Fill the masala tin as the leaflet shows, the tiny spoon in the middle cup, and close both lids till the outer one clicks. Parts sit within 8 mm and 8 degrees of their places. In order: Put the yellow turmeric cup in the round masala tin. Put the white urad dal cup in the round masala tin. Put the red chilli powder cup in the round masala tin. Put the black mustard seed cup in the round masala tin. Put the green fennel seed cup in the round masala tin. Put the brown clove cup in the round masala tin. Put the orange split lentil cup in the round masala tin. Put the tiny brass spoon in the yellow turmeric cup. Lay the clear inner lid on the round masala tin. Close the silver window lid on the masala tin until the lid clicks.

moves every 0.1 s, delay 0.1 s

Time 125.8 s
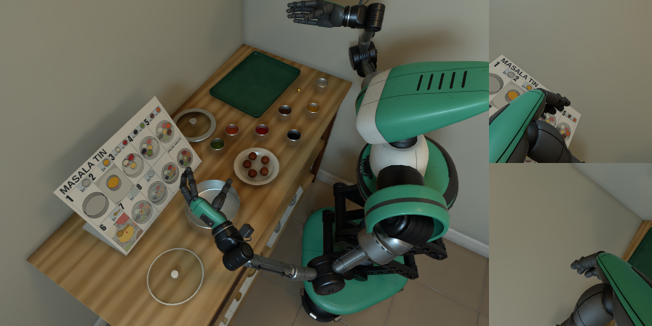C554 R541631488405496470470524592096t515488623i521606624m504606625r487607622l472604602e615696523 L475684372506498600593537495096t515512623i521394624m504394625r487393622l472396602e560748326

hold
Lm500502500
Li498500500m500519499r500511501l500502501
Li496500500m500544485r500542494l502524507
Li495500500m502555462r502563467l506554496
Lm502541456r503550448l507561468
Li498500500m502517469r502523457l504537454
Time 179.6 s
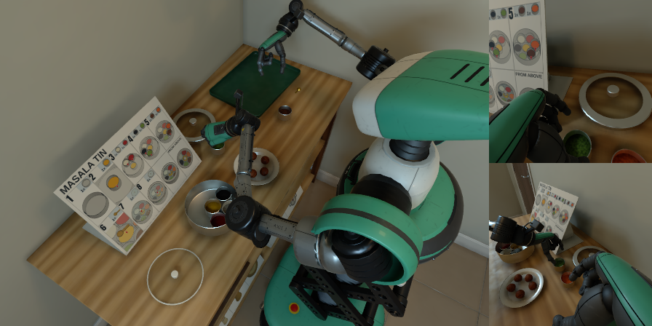C554 R524685488509579439401501486037t515511624i515582626m506544574r490540566l478540559e607669473 L474728447495590543599500512046t515495624i515412625m506456574r490460566l478461559e501687343

L499501499
hold
R500500500 L500501500
L501506500e500499501
L502513499e501501501
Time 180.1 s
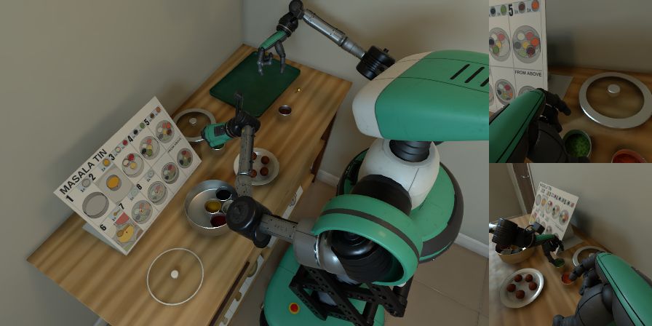C554 R524685487509579439401501486037t515511624i515582626m506544574r490540566l478540559e607669473 L473729447495590544599500512046t515495624i515412625m506456574r490460566l478461559e502687343

L502518499500499500500
L501521499t500498500i499503500
L501519500t500496500i499505500
L501515500t500496500i500505500
L501507500t500496500i500505500
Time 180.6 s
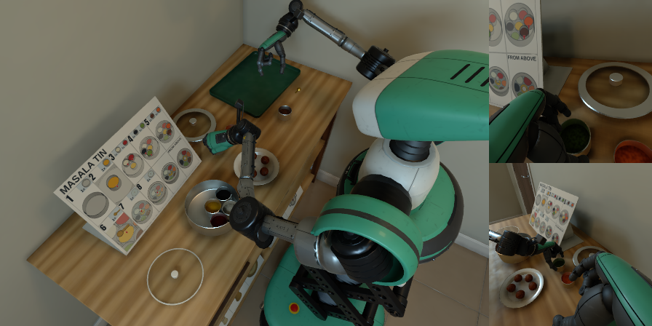C554 R524685487509579439401501486037t515511624i515582626m506544574r490540566l478540559e607669473 L474739447494590543599500513042t515492624i515415625m506456574r490460566l478461559e504689344

L500502499t500496500i500505500
Li500505500
Lt500497500i500505500
Lt500501500i500501500
Lt501495500i501506500m500500499r500500499
R501501500500501500500t500497500i500503500 L500498500t501489499i501511499m500500497r500500497l501500497
R504506501501504500500t500495500i500506500 L500489500t501485498i502514498
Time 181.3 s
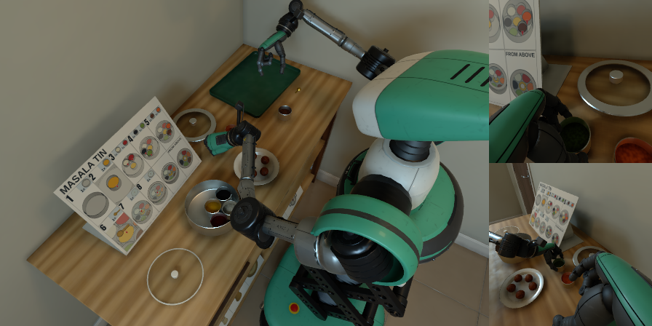C554 R524685487509579439401501486037t515511624i515582626m506544574r490540566l478540559e607669473 L474740447494590544599500513036t515489625i515421626m506456574r490460566l478461559e505690344

R508514502502508500500t500495500 L499478499i501513498m500500497r500500497
R513523503503513501500e540499499 L496465496499497500500t500484498i501516497m500500497r500500497l501500498e490489499
R517529503504517501500 L492456492500493500500m500500497l501500498e489485500
R518531504504518500500 L488454485500489500500t501484498m500500497r500500497l500500498e489485498
R518532503504518500500 L486458478500486500500m500500497r500500497l500500498e490488496
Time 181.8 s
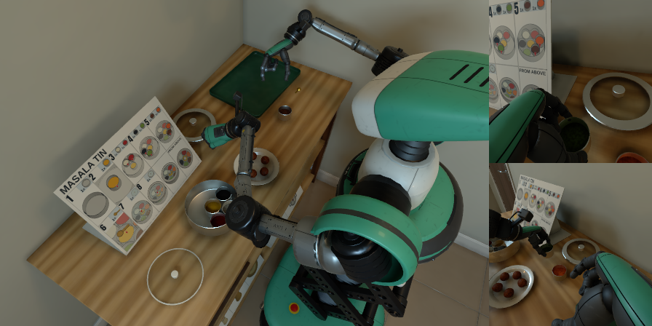C554 R528695489498582443400501504045t515506624i515588626m506544574r490540566l478540559e623668473 L472727445492590543599500517033t515487624i515423625m506456569r490460561l479461555e501686343

R517533502505518499500 L488468468500486500500e489495488
R516533502505518499500 L493479458500486500500m500500497r500499498l500499498e488501478
R515533503505519499500 L498490452499488500500
R514533503505519499500 L502499449499489500500
R514533503504518498500 L504505449500490499500m500499498r499499499l500499499
